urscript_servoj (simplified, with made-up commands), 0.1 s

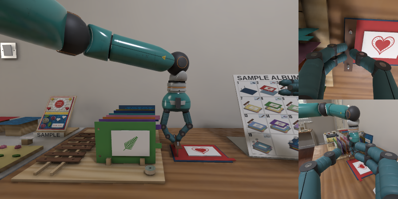R joints 87 25 -8 36 117 -95 7, 629 -16 214, -22 98 0, 98 22 0, 26, tips 0 -22 146, 12 21 146, -12 20 146. L joints 105 62 -83 79 -86 79 -17, 604 256 54, 3 2 -100, 55 -83 0, 3, tips 0 11 144, 12 -10 145, -12 -10 145. Torso joints 400. Base. Head 36 4. Camera 172 53 213, 81 58 -8, 58 -81 0
right: servoj([1.5162, 0.4325, -0.1358, 0.6224, 2.0440, -1.6570, 0.1180])
right: rq_move(203)
right: set_thumb([0.000, -0.022, 0.146])
right: set_index([0.012, 0.021, 0.146])
right: set_middle([-0.012, 0.020, 0.146])
left: servoj([1.8360, 1.0855, -1.4507, 1.3716, -1.4985, 1.3853, -0.2940])
left: rq_move(248)
left: set_thumb([0.000, 0.011, 0.144])
left: set_index([0.012, -0.010, 0.145])
left: set_middle([-0.012, -0.010, 0.145])
set_torso([0.400])
set_base([0.000, 0.000, 0.0000])
set_head([0.6198, 0.0770])

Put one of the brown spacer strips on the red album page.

right: servoj([1.5168, 0.4324, -0.1359, 0.6210, 2.0439, -1.6573, 0.1174])
right: set_thumb([0.000, -0.021, 0.145])
right: set_middle([-0.012, 0.021, 0.146])
left: servoj([1.8279, 1.0814, -1.4521, 1.3685, -1.5024, 1.3774, -0.2946])
left: rq_move(255)
left: set_thumb([0.000, -0.004, 0.137])
left: set_index([0.012, 0.002, 0.140])
left: set_middle([-0.012, 0.002, 0.140])
set_base([0.000, 0.000, 0.0001])
